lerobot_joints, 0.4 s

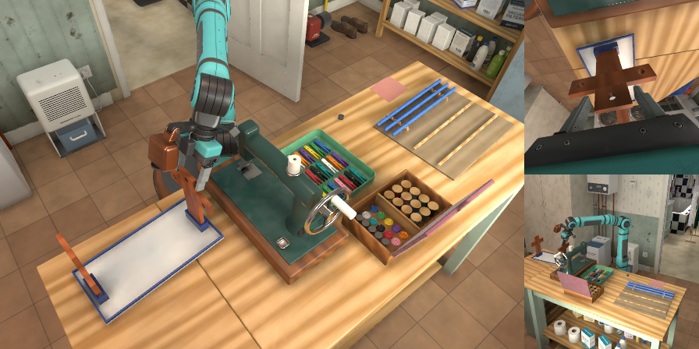R joints 51 -6 93 -20 79 55, 372 -501 209, -10 -40 -91, 97 -25 0, 76. Camera 878 -945 996, -35 53 -77, 83 55 0
{"j1.pos": 50.9, "j2.pos": -6.1, "j3.pos": 92.6, "j4.pos": -19.8, "j5.pos": 78.7, "j6.pos": 54.9, "grip.pos": 69}

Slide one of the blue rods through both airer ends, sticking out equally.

{"j1.pos": 47.5, "j2.pos": -7.3, "j3.pos": 87.0, "j4.pos": -16.1, "j5.pos": 83.9, "j6.pos": 44.6, "grip.pos": 35}
